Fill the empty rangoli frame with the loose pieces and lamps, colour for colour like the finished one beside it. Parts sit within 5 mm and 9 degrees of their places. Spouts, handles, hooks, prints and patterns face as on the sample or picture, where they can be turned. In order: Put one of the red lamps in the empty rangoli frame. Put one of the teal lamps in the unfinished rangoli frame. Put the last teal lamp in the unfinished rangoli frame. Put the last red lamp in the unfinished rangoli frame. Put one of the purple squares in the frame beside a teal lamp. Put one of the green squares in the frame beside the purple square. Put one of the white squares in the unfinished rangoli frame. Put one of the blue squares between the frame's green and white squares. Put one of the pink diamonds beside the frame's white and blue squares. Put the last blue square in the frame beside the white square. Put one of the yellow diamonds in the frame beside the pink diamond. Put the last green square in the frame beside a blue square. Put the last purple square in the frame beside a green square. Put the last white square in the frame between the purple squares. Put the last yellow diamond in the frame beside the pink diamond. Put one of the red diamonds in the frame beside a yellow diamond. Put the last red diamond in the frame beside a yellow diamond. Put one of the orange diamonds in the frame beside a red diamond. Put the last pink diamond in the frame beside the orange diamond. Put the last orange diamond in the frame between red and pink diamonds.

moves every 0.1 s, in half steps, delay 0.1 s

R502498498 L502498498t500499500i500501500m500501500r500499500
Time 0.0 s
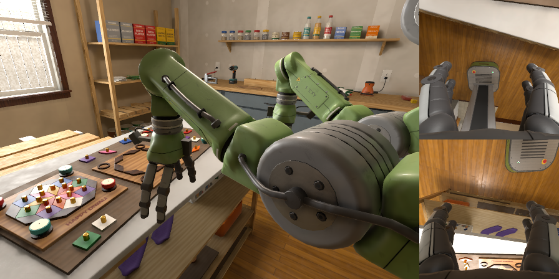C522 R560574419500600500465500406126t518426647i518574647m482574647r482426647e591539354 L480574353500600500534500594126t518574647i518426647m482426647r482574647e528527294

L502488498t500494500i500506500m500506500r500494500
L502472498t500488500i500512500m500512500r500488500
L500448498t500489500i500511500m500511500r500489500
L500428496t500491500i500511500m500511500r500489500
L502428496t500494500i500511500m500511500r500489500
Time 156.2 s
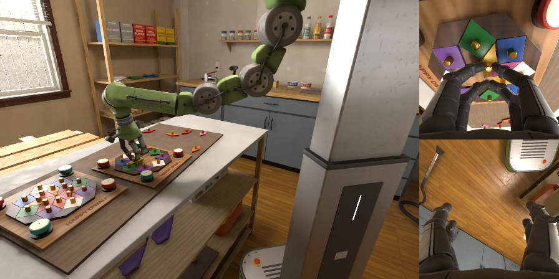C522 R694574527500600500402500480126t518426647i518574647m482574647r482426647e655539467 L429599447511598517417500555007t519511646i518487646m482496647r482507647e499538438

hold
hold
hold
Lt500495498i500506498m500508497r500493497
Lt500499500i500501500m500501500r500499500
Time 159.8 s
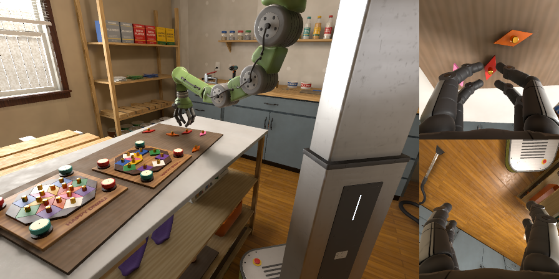C522 R694574528500600500402500480126t518426647i518574647m482574647r482426647e655539467 L470593541505599509413500549021t519519646i518482646m482482647r482518646e518540479

L511510518
L504506502
L500500498
L500498498
hold
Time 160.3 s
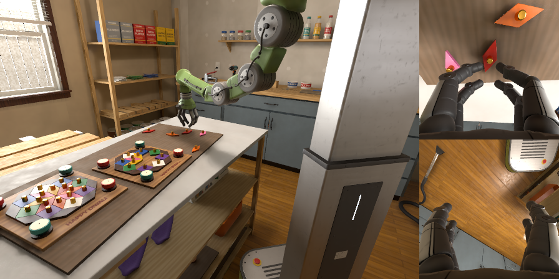C522 R694574527500600500402500480126t518426647i518574647m482574647r482426647e655539467 L472595546505599509412500548021t519519646i518482646m482482647r482518646e518540481

hold
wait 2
L500498496
hold
L500498498
hold
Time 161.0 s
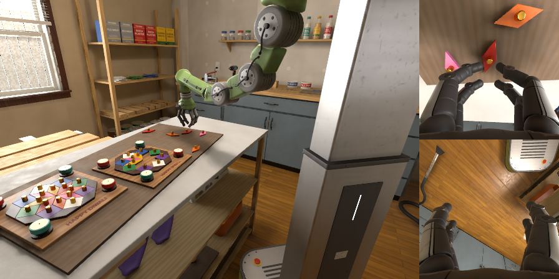C522 R694574527500600500402500480126t518426647i518574647m482574647r482426647e655539467 L472595546505599509412500548021t519519646i518482646m482482647r482518646e518540481

hold
L500506498
L500514498500502502500
L502522498
L502524498
L502520498
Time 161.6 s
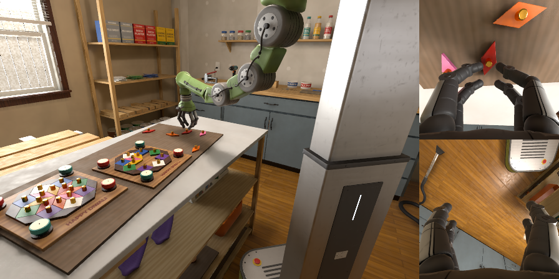C522 R694574527500600500402500480126t518426647i518574647m482574647r482426647e655539467 L472600546505599509413500549021t519519646i518482646m482482647r482518646e518541481

L500512498500500500500
L502506498
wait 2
L500498498
Lt500498500i500502500m500503500r500498500
Lt500496500i500504500m500505500r500495500
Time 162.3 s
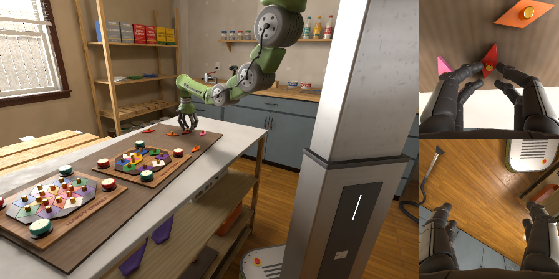C522 R694574527500600500402500480126t518426647i518574647m482574647r482426647e655539467 L472602546505599509413500549021t519519646i518482646m482482647r482518646e518542481

Lm500505500
Lt500496501i500504501m500505500r500495500
Lt500496501i500504501m500505500r500495500
Lt500496500i500505500m500505500r500495500
Lt500499500i500501500m500505500r500495500
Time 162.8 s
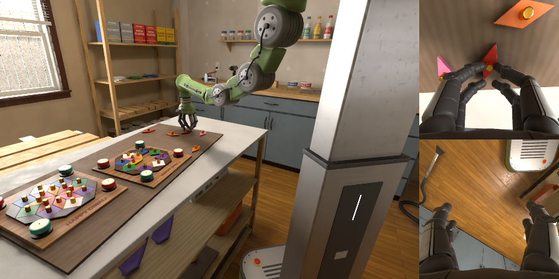C522 R694574527500600500402500480126t518426647i518574647m482574647r482426647e655539467 L472602546505599509413500549010t519513647i518486647m482489647r482512647e518542481

Li500501499m500506500r500495500
Lr500495500
Lt500496498i500506498m500503498r500497498
Lt500492497i500511496m500507496r500493496
Lt500489496i500516494m500512493r500489494
L502496498
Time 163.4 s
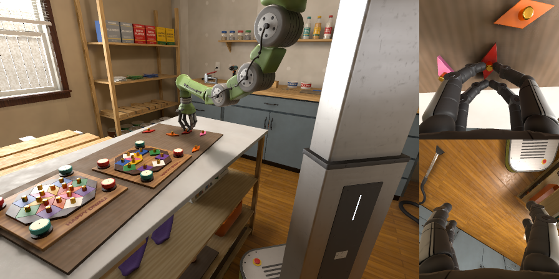C522 R694574528500600500402500480126t518426647i518574647m482574647r482426647e655539467 L472602546505599509413500549008t519512647i518488647m482494646r482506646e518542481

L502488498r500489495
L500478498
L498462494500498500500
L497450484500496500500
L488452462500492500500
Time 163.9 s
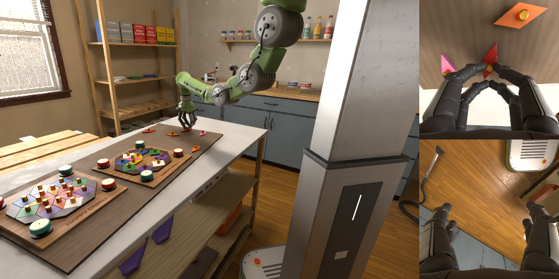C522 R694574528500600500402500480126t518426647i518574647m482574647r482426647e655539467 L472595544505599509412500548007t519512647i518488647m482495645r482506646e518541480

L479462441500488500500
L470480419500484500500
L463492402498480498500
L459498394498478498500
L459498394500478500500
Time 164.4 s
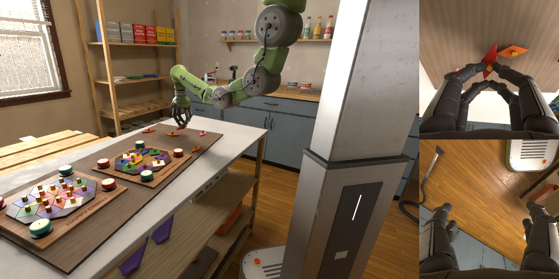C522 R694574527500600500402500480126t518426647i518574647m482574647r482426647e655539467 L464589525504599510406500535007t519512647i518488647m482495645r482506646e518544468

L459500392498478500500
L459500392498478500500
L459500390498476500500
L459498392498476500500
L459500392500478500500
